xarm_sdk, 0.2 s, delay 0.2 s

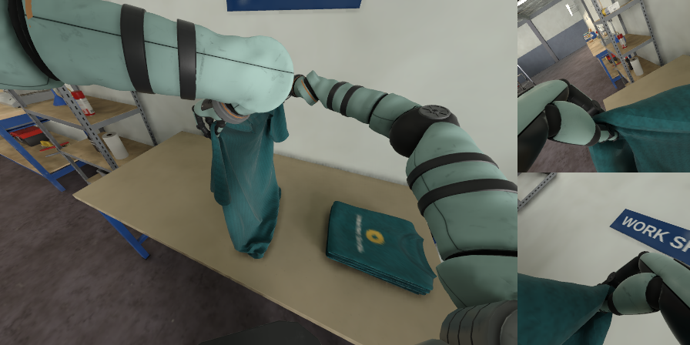R 774 -226 506, 69 20 -69, 69 9 72, 0, tips 13 36 105, 19 44 106, 3 39 106. L 463 3 508, 40 2 -92, -50 -83 -24, 0, tips 12 -36 105, 19 -42 106, 3 -39 106. Base. Head -12 38. Camera 97 -19 691, 75 -16 -64, -21 -98 1
right.set_servo_cartesian([774.0, -225.8, 505.6, 134.0, -4.3, 101.9])
right.set_gripper_position(0)
right.move_thumb(13.2, 36.4, 105.4)
right.move_index(19.0, 44.1, 106.1)
right.move_middle(3.1, 39.5, 105.7)
left.set_servo_cartesian([462.9, 3.0, 508.1, -165.3, -18.7, -35.8])
left.set_gripper_position(0)
left.move_thumb(12.1, -36.3, 104.9)
left.move_index(19.0, -42.2, 105.6)
left.move_middle(2.9, -39.3, 105.9)
base.move(0.0, 0.0, 0.0)
head.move(-12.0, 38.0)

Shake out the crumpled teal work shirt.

right.set_servo_cartesian([778.0, -221.2, 501.3, 134.2, -4.2, 101.8])
right.move_thumb(17.9, 74.8, 82.4)
right.move_index(14.2, 16.5, 90.9)
right.move_middle(5.1, 27.4, 98.0)
left.set_servo_cartesian([465.6, 8.1, 502.9, -164.8, -17.9, -36.1])
left.set_gripper_position(5)
left.move_thumb(18.1, -72.2, 82.9)
left.move_index(13.7, -16.5, 90.0)
left.move_middle(4.9, -25.5, 97.8)
base.move(0.0, -0.1, 0.0)
